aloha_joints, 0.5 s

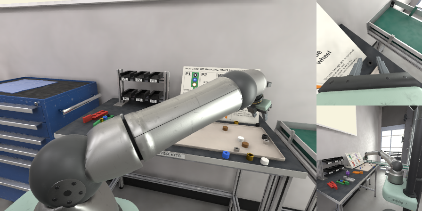R joints 56 72 56 48 -76 48 -140, 701 -514 57, 42 -43 -80, -72 -70 0, 42. Torso joints 482. Base. Camera -149 -199 385, 91 22 -35, 24 -97 1
[0.969, 1.252, 0.973, 0.839, -1.333, 0.844, -2.444, 0.39, 0.482, 0.000, 0.000, 0.000]

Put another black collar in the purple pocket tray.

[0.964, 1.286, 0.937, 0.850, -1.351, 0.796, -2.411, 0.39, 0.482, 0.000, 0.000, 0.000]
